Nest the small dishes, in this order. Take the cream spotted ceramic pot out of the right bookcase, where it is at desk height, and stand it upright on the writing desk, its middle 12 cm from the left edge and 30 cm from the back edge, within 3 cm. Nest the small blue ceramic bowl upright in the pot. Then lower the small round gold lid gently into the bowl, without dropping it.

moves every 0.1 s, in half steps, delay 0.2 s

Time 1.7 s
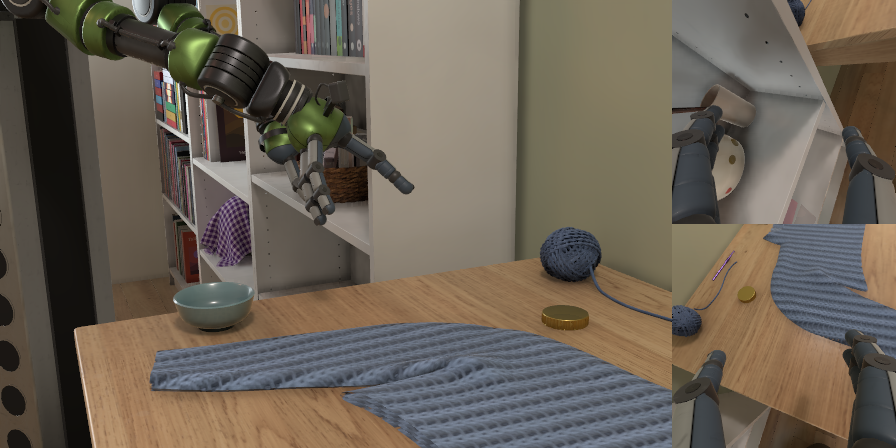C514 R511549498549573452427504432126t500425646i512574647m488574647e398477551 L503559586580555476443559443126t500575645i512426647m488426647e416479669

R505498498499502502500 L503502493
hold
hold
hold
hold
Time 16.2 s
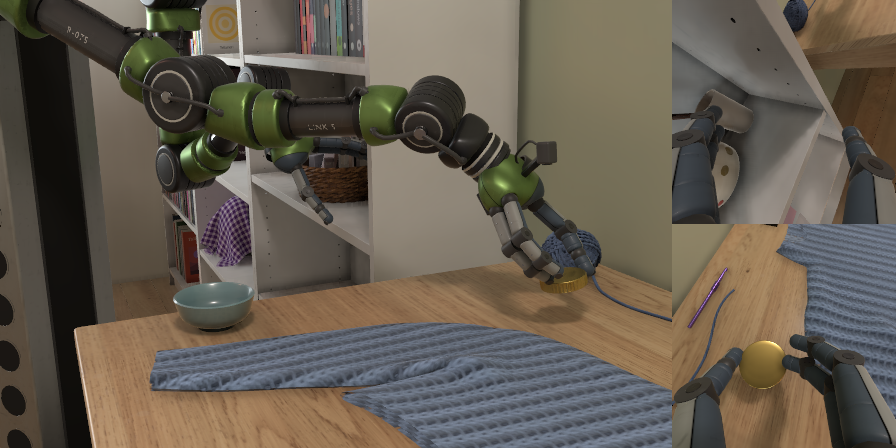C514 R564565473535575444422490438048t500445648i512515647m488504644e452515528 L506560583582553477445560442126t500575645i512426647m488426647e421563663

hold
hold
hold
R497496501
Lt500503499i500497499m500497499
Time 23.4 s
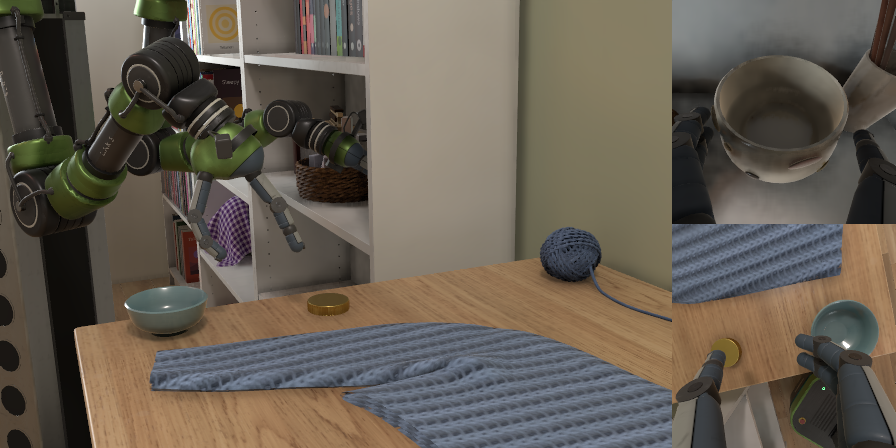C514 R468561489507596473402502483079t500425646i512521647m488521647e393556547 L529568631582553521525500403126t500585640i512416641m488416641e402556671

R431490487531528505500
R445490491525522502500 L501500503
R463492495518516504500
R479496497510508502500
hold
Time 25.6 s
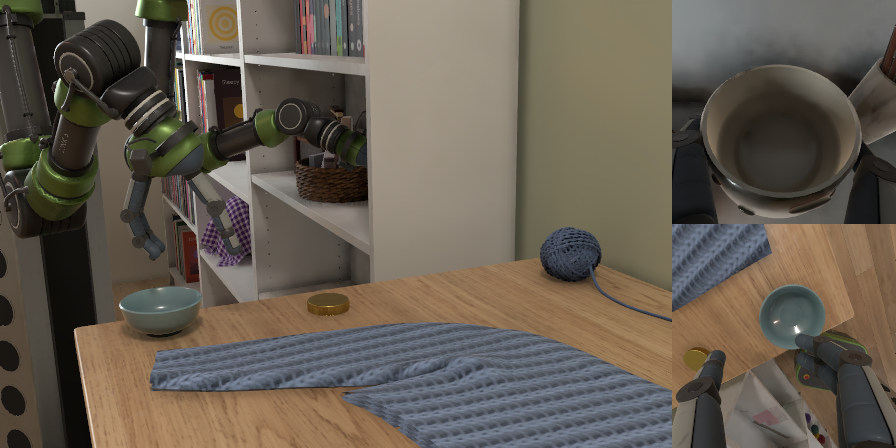C514 R451559486500600500400500507079t500425646i512521647m488521647e392555542 L533567632582554521525500403126t500570646i512428646m488423644e405556669

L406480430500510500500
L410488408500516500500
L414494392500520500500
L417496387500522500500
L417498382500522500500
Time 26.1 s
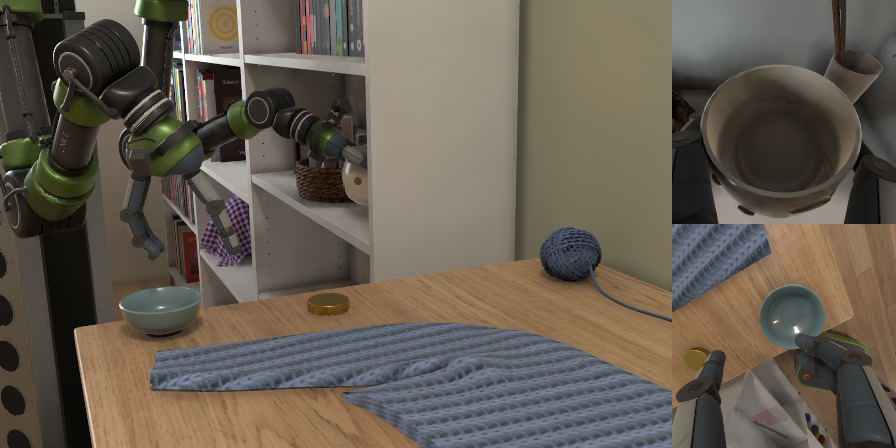C514 R450559486500600500400500507079t500425646i512521647m488521647e392555542 L518562622583554518521500402126t500570646i512428646m488423645e401555677

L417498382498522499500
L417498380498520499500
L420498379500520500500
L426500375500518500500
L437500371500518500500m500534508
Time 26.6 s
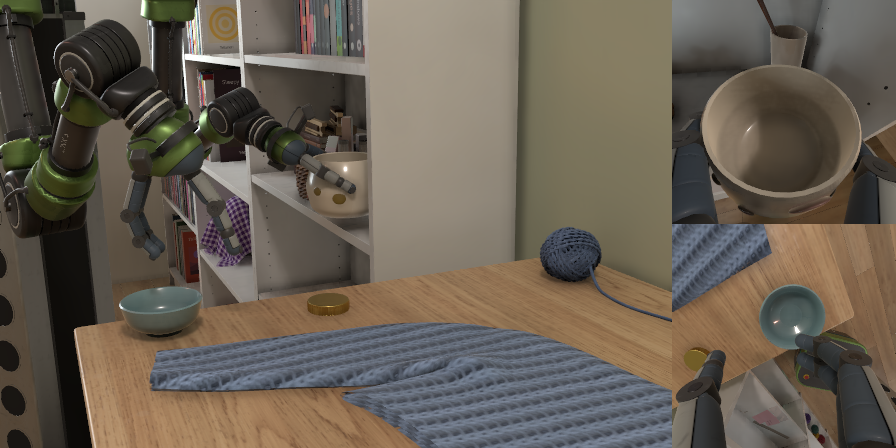C514 R451559486500600500400500507079t500425646i512521647m488521647e392555542 L502562598584553506507500400126t500570646i512428646m488423645e409555683

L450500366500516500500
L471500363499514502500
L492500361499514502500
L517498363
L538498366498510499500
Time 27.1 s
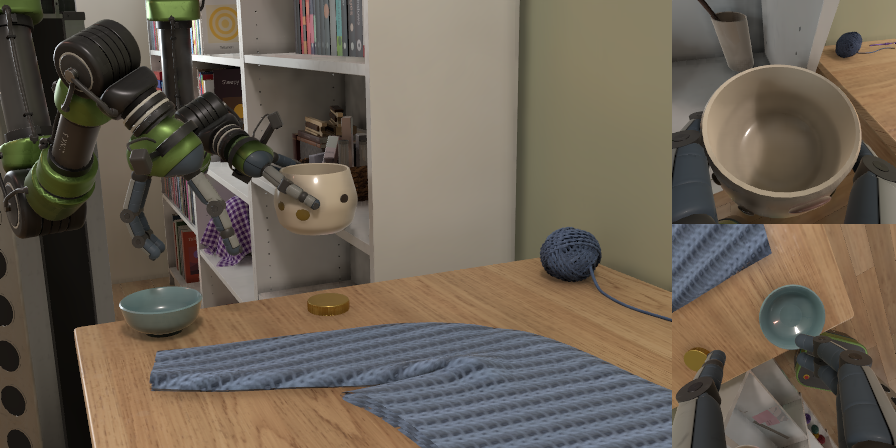C514 R451559486500600500400500507079t500425646i512521647m488521647e392555542 L491562572585553497496501400126t500570646i512428646m488423645e420558670

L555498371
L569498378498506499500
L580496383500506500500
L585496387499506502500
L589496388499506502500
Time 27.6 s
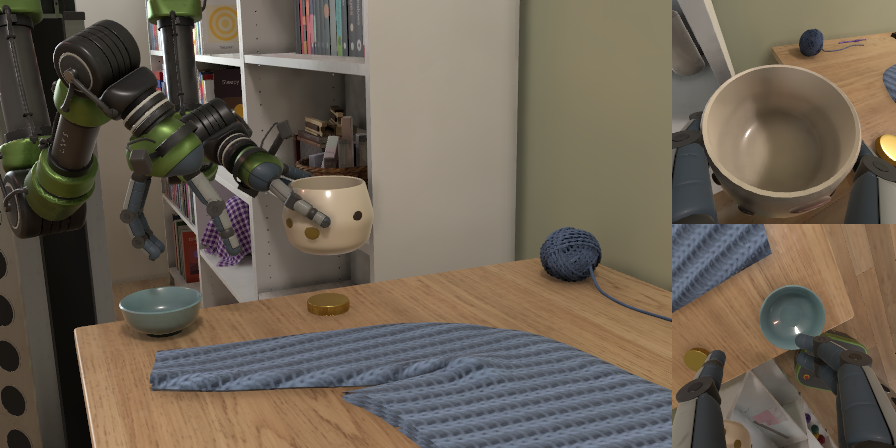C514 R451559486500600500400500507079t500425646i512521647m488521647e392555542 L498563544584553492490501400126t500570646i512429646m488423645e427557646

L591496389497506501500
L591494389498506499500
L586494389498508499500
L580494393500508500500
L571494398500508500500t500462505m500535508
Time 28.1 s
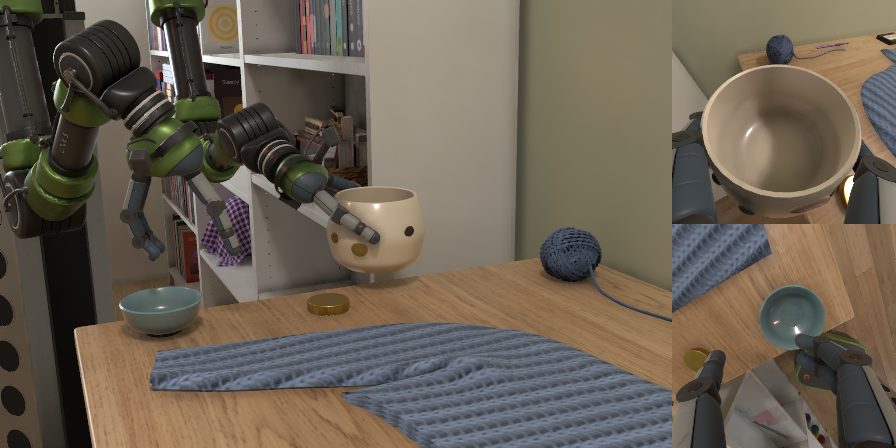C514 R451559486500600500400500507079t500425646i512521647m488521647e392555542 L515563521584553489487500401126t500570646i512429646m488423645e438548623

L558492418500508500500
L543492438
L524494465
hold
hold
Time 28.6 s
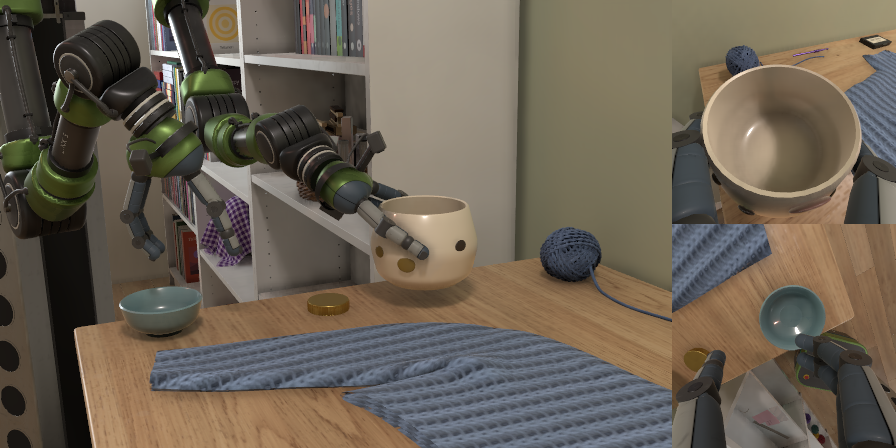C514 R451559486500600500400500507079t500425646i512521647m488521647e392555542 L529563501583553486482501402126t500570646i512429646m488423645e449534605

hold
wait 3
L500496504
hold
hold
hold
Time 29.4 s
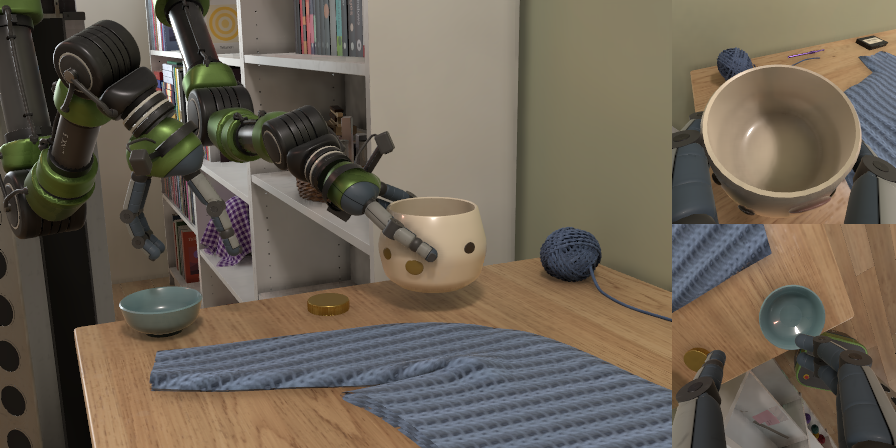C514 R451559486500600500400500507079t500425646i512521647m488521647e392555542 L531562499583553485481501402126t500570646i512429646m488423645e450532603

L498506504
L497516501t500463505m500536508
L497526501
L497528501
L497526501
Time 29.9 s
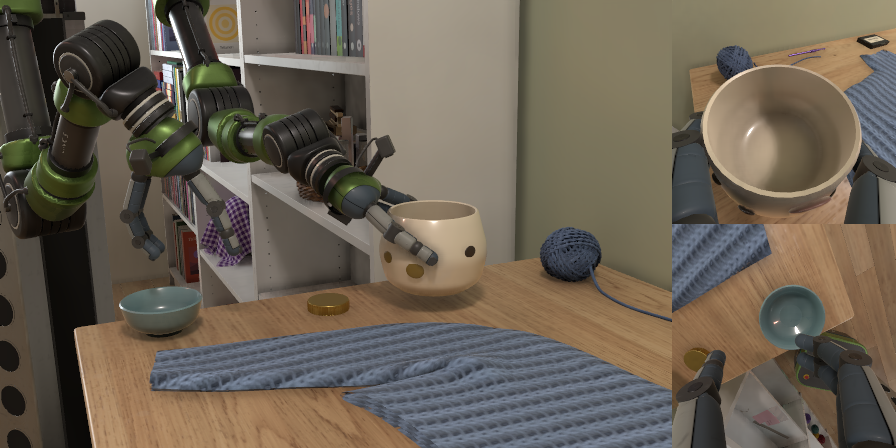C514 R451559486500600500400500507079t500425646i512521647m488521647e392555542 L531564499583553485482501402126t500570646i512429646m488423645e450532603

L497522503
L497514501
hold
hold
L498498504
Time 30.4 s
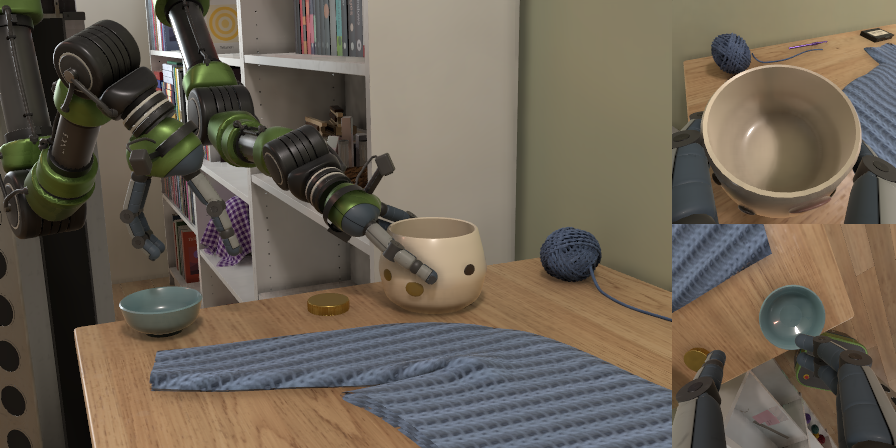C514 R451559486500600500400500507079t500425646i512521647m488521647e392555542 L531569499583553485481501402126t500570646i512429646m488423645e450531603

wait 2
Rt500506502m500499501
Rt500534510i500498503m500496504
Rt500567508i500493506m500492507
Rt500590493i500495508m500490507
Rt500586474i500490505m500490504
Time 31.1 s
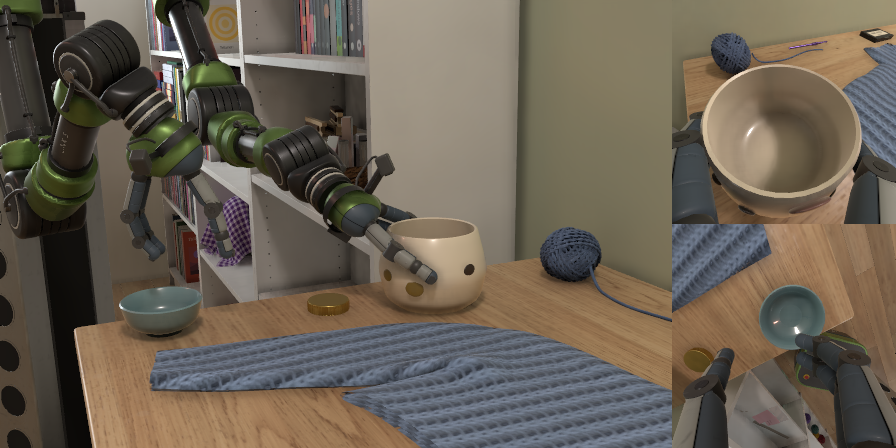C514 R451559486500600500400500507061t500442652i512521649m488520649e392555542 L531569499583553485481500402126t500570646i512429646m488423645e450531603

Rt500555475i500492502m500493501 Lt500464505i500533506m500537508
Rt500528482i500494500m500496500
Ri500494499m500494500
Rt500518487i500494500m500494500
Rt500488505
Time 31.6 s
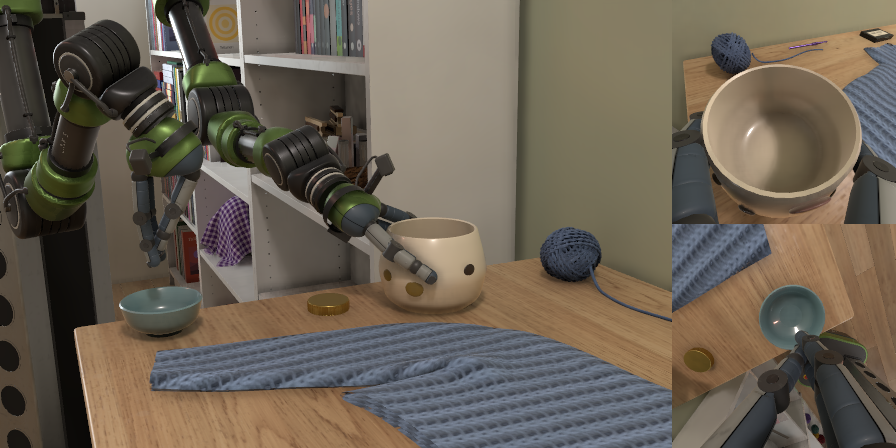C514 R451559486500600500400500507000t500520644i512521657m488521657e392555542 L531569499583553485481500402126t500571646i512429646m488423645e450531603

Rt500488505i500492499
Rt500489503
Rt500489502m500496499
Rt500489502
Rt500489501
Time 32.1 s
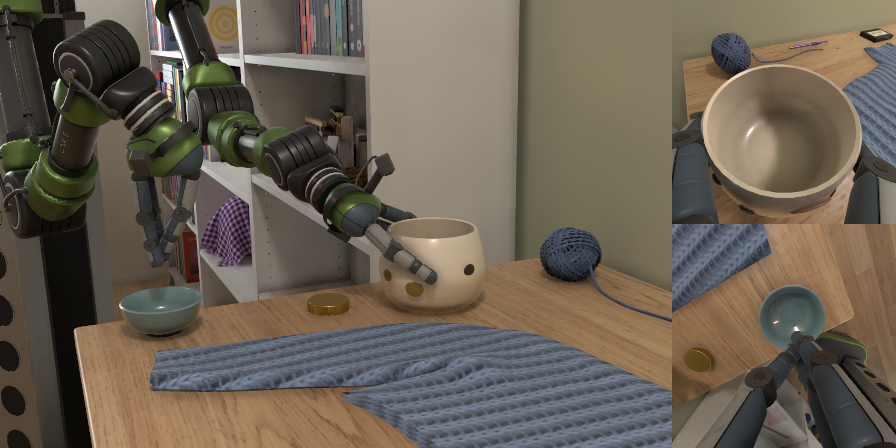C514 R451559486500600500400500507000t500511647i512516657m488516657e392555542 L531569499583553485481500402126t500571646i512429646m488423645e450531603

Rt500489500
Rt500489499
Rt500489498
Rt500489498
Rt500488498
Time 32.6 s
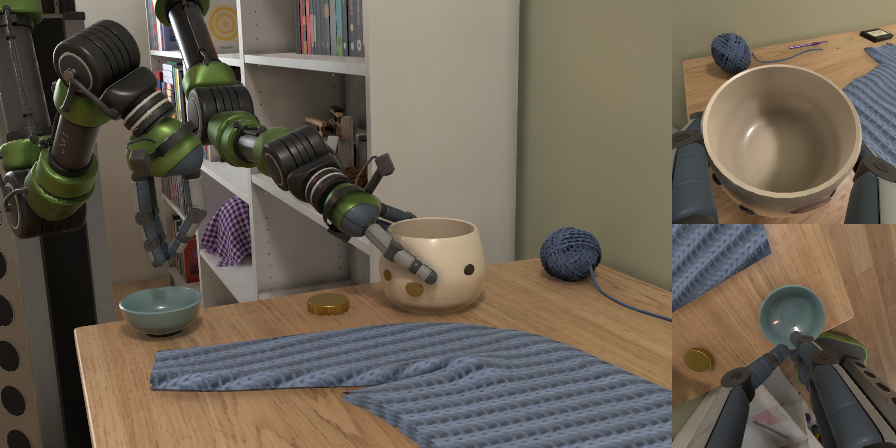C514 R451559486500600500400500507002t500495648i512515656m488514656e392555542 L531569499583553485481500402126t500571646i512429646m488423645e450531603

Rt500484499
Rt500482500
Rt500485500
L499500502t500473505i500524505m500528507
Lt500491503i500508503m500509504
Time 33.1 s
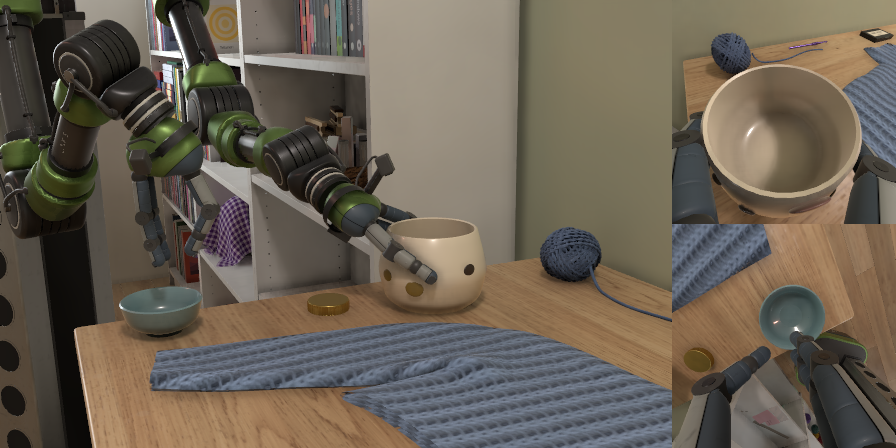C514 R451559486500600500400500507024t500474646i512515656m488514656e392555542 L531569499583553485481500402126t500571646i512429646m488423645e450531603

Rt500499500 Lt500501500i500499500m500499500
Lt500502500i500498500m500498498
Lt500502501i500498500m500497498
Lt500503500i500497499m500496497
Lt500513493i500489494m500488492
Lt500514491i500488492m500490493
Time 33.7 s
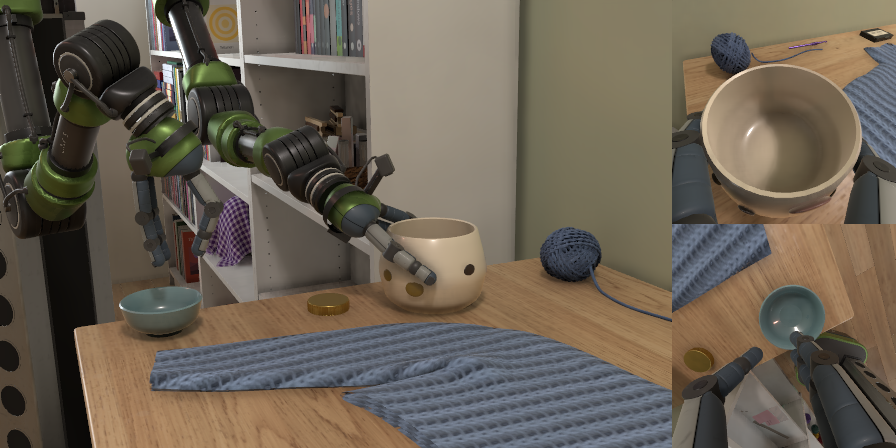C514 R451559486500600500400500507030t500468646i512515656m488514656e392555542 L531570499583553485481501402126t500575645i512424645m488421643e450531603

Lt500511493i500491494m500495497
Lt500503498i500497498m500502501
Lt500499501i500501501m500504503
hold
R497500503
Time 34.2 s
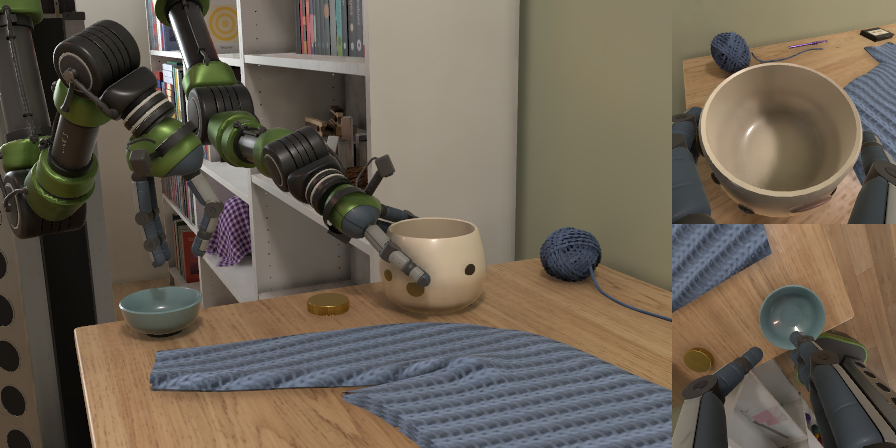C514 R451559486500600500400500507030t500468646i512515656m488514656e392555542 L531570499583553485481501402126t500589637i512413638m488411637e450531603

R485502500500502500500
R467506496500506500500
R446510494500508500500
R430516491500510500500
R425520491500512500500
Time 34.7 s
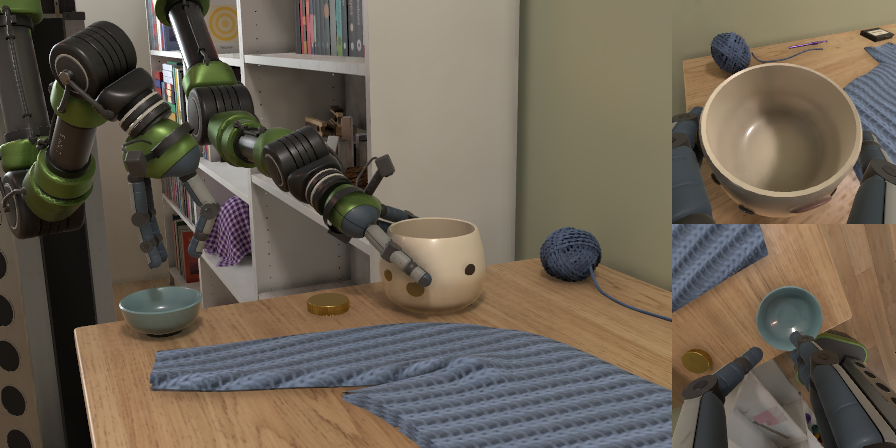C514 R449559485500600500400500508030t500468646i512515656m488514656e391555542 L531570499583553485481501402126t500587638i512415640m488415640e450531603

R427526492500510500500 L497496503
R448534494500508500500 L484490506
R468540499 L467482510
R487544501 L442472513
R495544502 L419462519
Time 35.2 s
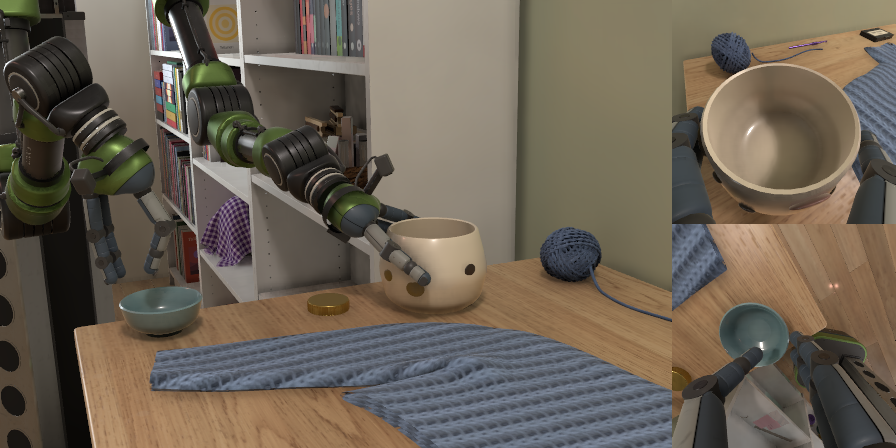C514 R435564483500600500401500515030t500468646i512515656m488514656e384557548 L530569499583553485481501402126t500587639i512415640m488415640e450532603

R499544502 L403454522
R504542502 L399452532
R505538502 L411456559499502502500
R506534501 L427462590500504504500
R505524502 L444466617501504507500
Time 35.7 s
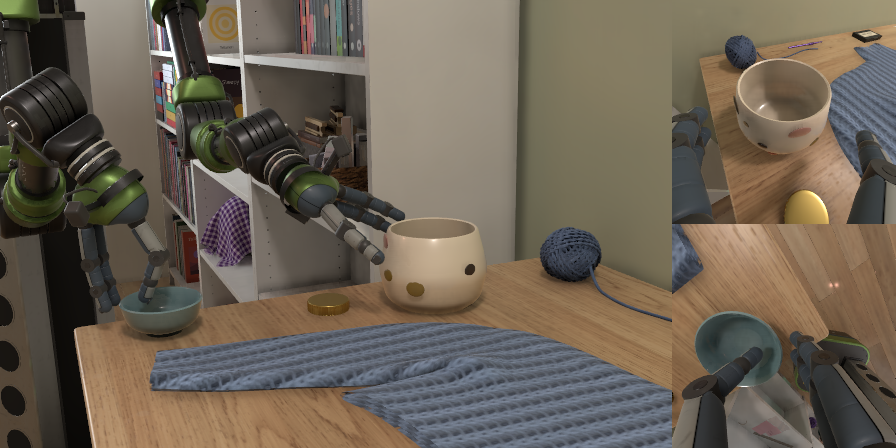C514 R434573483500600501401500516030t500468646i512515656m488514656e381558553 L515562502583553484481501402126t500587639i512415640m488415640e442539609

L452468632501506507500
L458470639501506507500
L459472642501508507500
L461472642503508508500
L461472642503508508500
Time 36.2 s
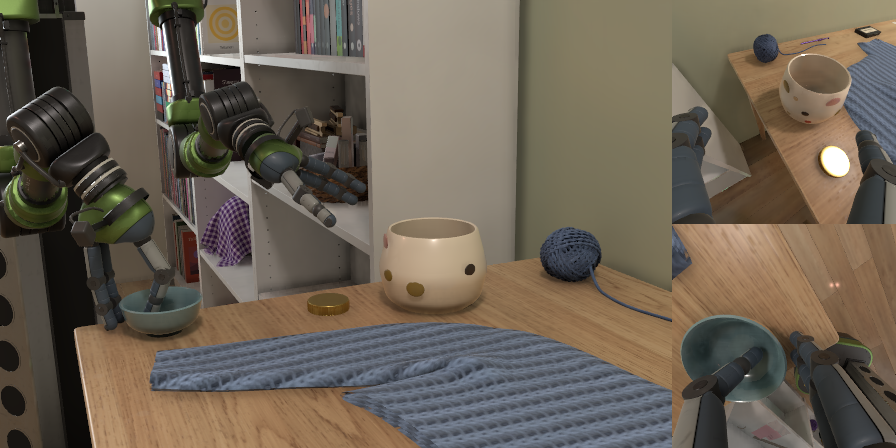C514 R435578483500600500401500516030t500468646i512515656m488514656e381558555 L503556523580557481477500403126t500587639i512415640m488415640e434551628

L462472641503508508500
L462472641503508508500
L462472634504508506500
L465474624504506506500
L473480602502504505500
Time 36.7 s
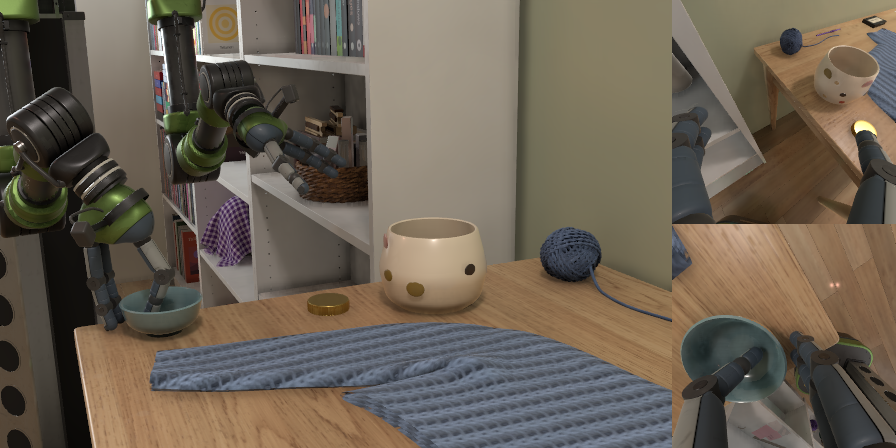C514 R435578483500600500401500516030t500468646i512515656m488514656e381558555 L494550551576561477471500404126t500587639i512415640m488415640e427557650

L479484576502504505500
L488490547
hold
hold
hold
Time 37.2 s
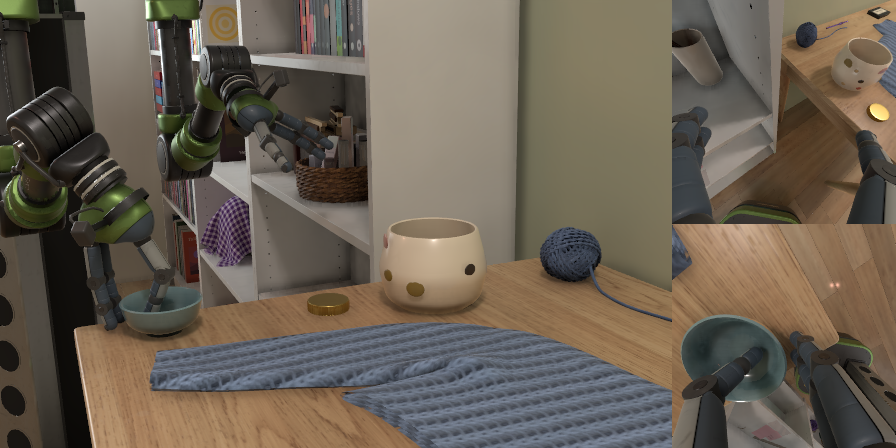C514 R435578483500600500401500516030t500468646i512515656m488514656e381558555 L489546570572564475467500405126t500587639i512415640m488415640e421558664

hold
Rt500510500
Rt500520499
Rt500527493
Rt500528489
Rt500528485
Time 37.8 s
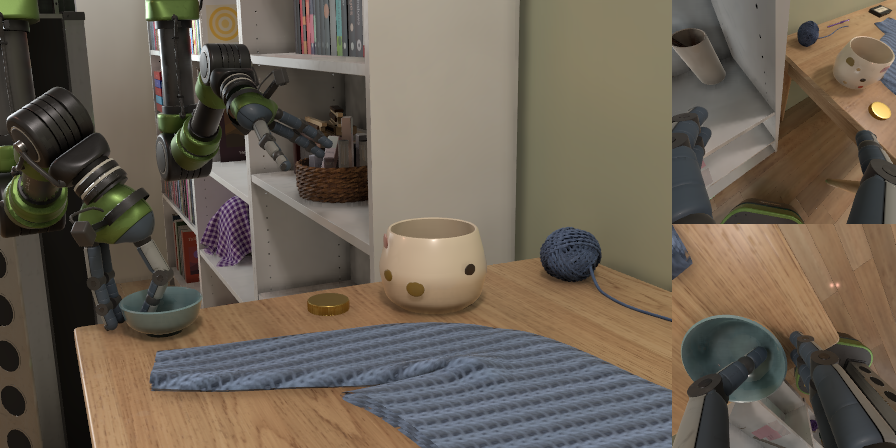C514 R435578483500600500401500516021t500476646i512515656m488514656e381558555 L489546571572565475468500405126t500587639i512415640m488415640e421558665

Rt500525481
Rt500523480
Rt500521480
Rt500519483i501496500m499493499
Rt500517486i502492499m498490499
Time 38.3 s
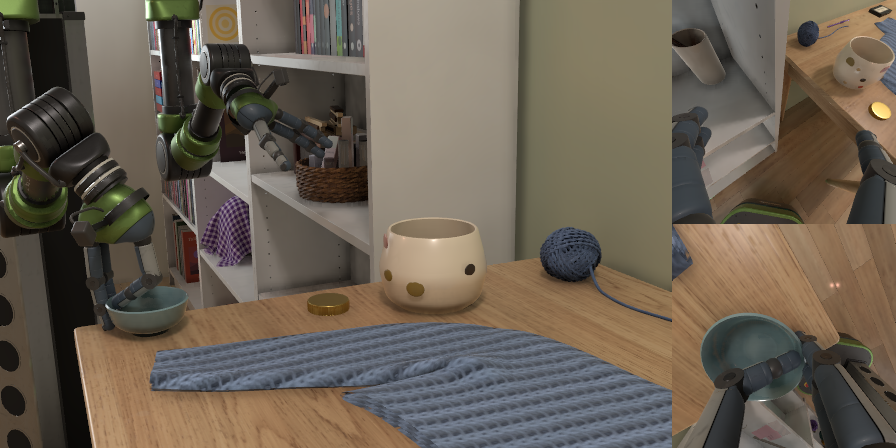C514 R435578483500600500401500516000t500510630i512520657m488520657e381558555 L489546571572565475468500405126t500587639i512415640m488415640e421558665

Rt500516489i503489499m498488499
Rt500515492i504486498m497486498
hold
hold
R497488501
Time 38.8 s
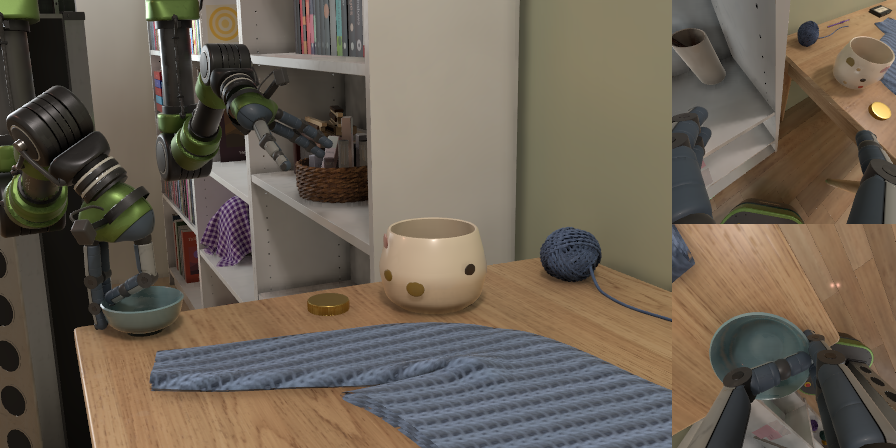C514 R435577483500600500401500516000t500517628i512529658m488530658e381558554 L489546571572565475468500405126t500587639i512415640m488415640e421558665

R499470502499500502500
R512448503497494503500
R530434507494488504500
R560432513489476506500
R584438518483466508500
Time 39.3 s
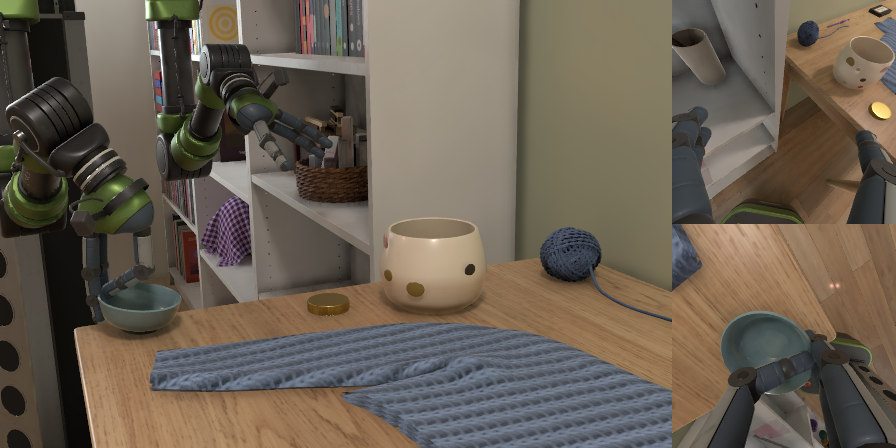C514 R436574483500600500401500515000t500520628i512530657m488531657e382558553 L489546571572565475468500405126t500587639i512415640m488415640e421558665

R600446520481460509500
R608452522479458508500
R610456523479458508500
R609458524479458508500
R611456525479458508500
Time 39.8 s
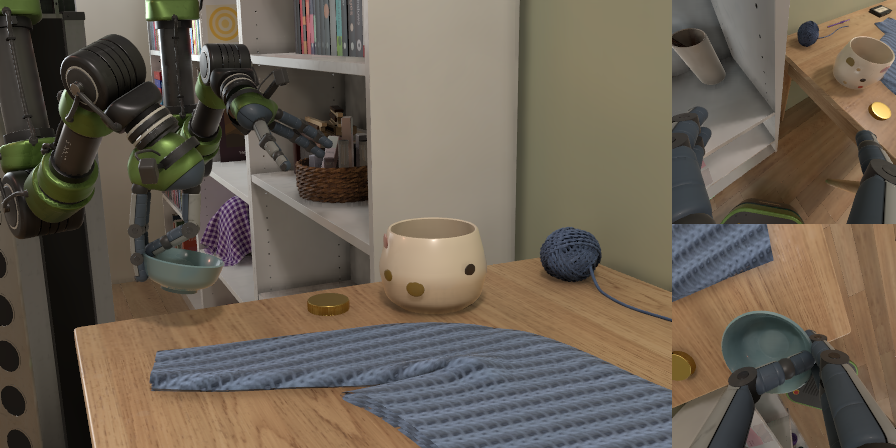C514 R451562485496599488400495494000t500520628i512530657m488531657e391556545 L489546571572565475468500405126t500587639i512415640m488415640e421558665

R609454524478458510500
R611450525476458509500
R611448525477458507500
R609444526477458507500
R609444526476458509500
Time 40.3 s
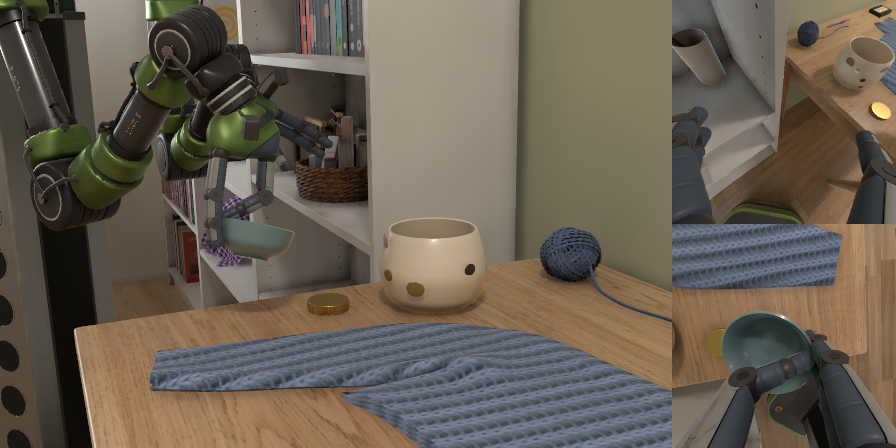C514 R474554489494596472407485467000t500520628i512530657m488531657e406551540 L489546571572565475468500405126t500587639i512415640m488415640e421558665

R609450526478458510500
R607456525477458512500
R607468525477458512500
R605478525479458513500
R599488524479460513500
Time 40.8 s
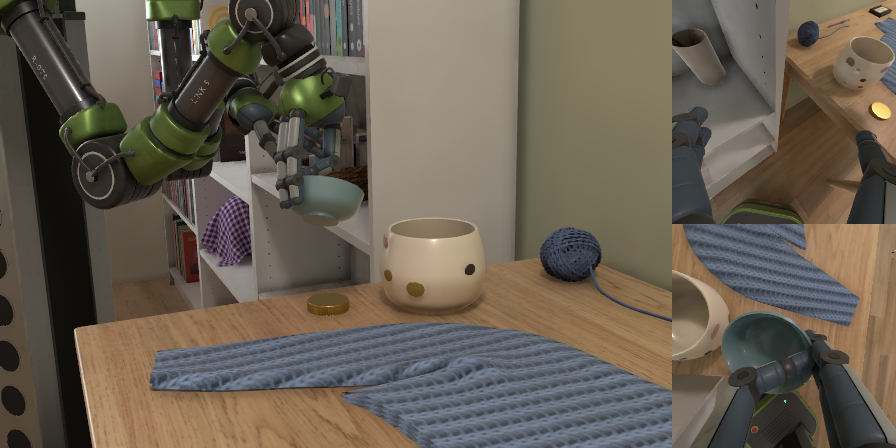C514 R496544494498590456422472445000t500520628i512530657m488531657e423543538 L489546571572565475468500405126t500587639i512415640m488415640e421558665

R591496521481464513500
R575500518484472511500
R555502514490478509500
R531502509493486506500
R515500506
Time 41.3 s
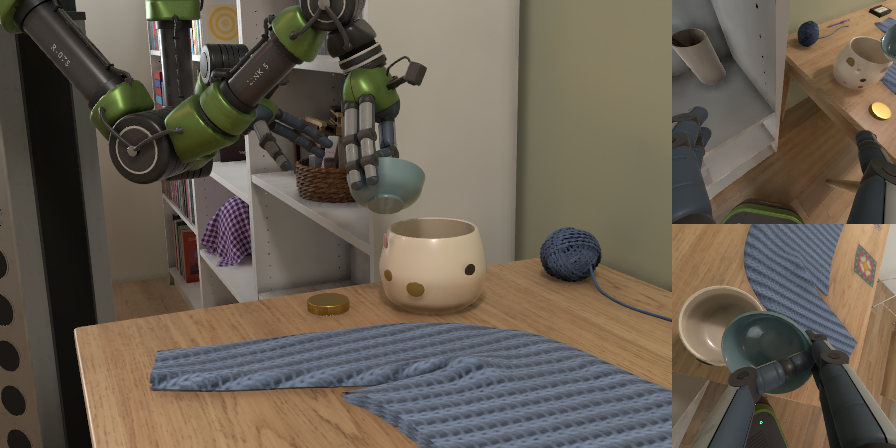C514 R516542497503583444441456432000t500520628i512530657m488531657e436535541 L489546571572565475468500405126t500587639i512415640m488415640e421558665

hold
hold
hold
R503500499500500504500
R511502496500502511500
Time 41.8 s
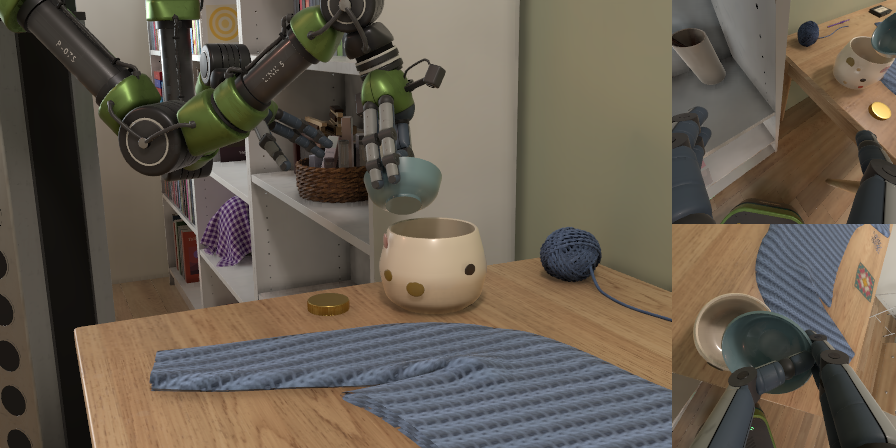C514 R520542499504581442447453430000t500520628i512530657m488531657e438533542 L489546571572565475468500405126t500587639i512415640m488415640e421558665

R518506493500502520500
R526508492499502526500
R528510491500502530500
R528510491501502533500
R528508491501502533500
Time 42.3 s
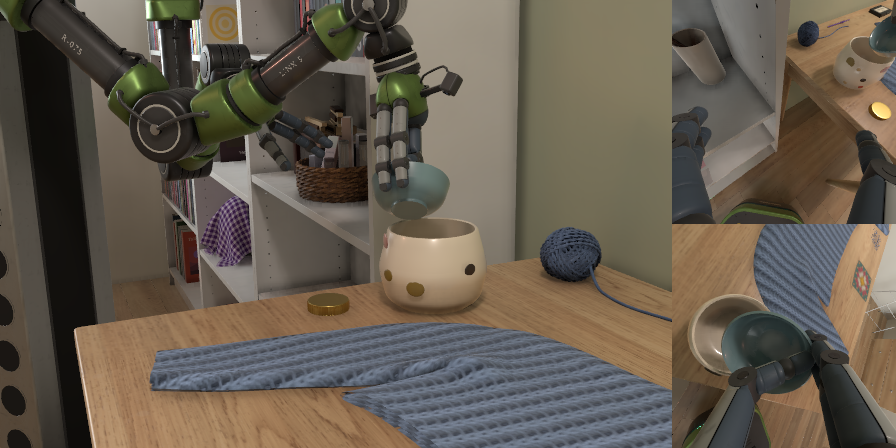C514 R523543497495581442452447430000t500520628i512530657m488531657e443528541 L489546571572565475468500405126t500587639i512415640m488415640e421558665

R527510492501502533500
R527514494500502529500
R521520498498502523500
R514530504
R508538508499500506500
